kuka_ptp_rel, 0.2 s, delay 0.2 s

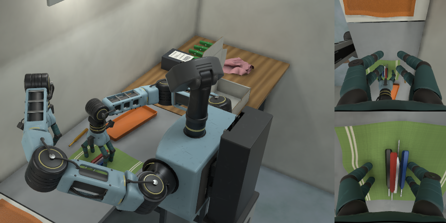R joints 76 25 -82 95 -102 93 70, 460 -52 15, -1 0 -100, -100 3 1, 74, tips 19 -45 132, 19 45 133, -19 45 133, -19 -45 132. L joints 116 40 -96 88 -70 102 47, 491 187 230, 0 0 -100, 100 -3 0, 27, tips 19 22 131, 19 -22 131, -19 -22 131, -19 22 131. Torso joints 574. Base. Camera -365 991 1162, 38 -73 -57, -86 -50 7

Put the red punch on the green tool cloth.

R: PTP_REL {A1 2.64, A2 0.16, A3 1.80, A4 -3.94, A5 2.17, A6 2.18, A7 -4.31}
R: GRIP(38.4)
R: SET_thumb({thumb_x 0.0, thumb_y 14.2, thumb_z -2.1})
R: SET_index({index_x 0.0, index_y -20.4, index_z -3.0})
R: SET_middle({middle_x 0.0, middle_y -20.1, middle_z -3.0})
R: SET_ring({ring_x 0.0, ring_y 20.0, ring_z -3.0})
L: PTP_REL {A1 0.02, A2 0.06, A3 0.01, A4 0.14, A5 0.01, A6 -0.01, A7 0.08}
